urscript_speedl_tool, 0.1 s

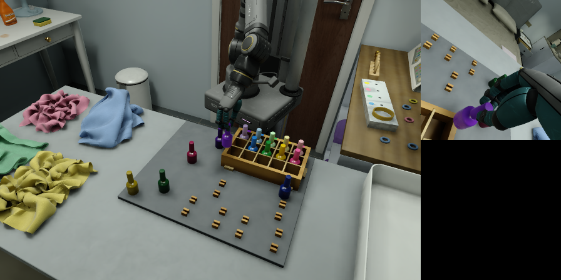R 58 498 673, 0 100 -1, -71 -1 -71, 8, tips 13 30 105, 20 50 105, 5 51 105. Base. Camera 1439, 1 64 77, 100 -1 0

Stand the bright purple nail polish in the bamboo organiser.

speedl(in_tool([0.007, -0.152, 0.042, 0.00, 0.00, 0.00]), a=5)
rq_move(255)
set_thumb([0.000, 0.000, 0.000])
set_index([0.000, 0.000, 0.000])
set_middle([0.000, 0.000, 0.000])
set_base([0.000, 0.000, 0.00])
